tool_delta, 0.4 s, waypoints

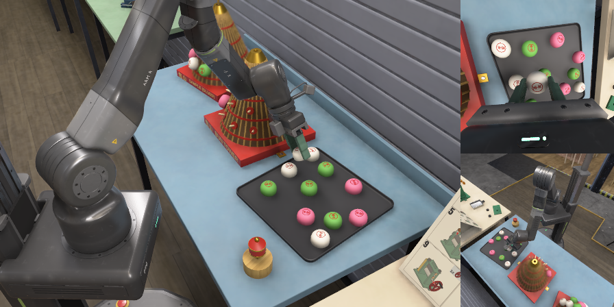R 141 763 895, 35 91 -24, 41 -37 -83, 43. Base. Camera 864, -4 65 76, 100 6 0

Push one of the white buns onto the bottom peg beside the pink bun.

R433399425483531454490 B500500500
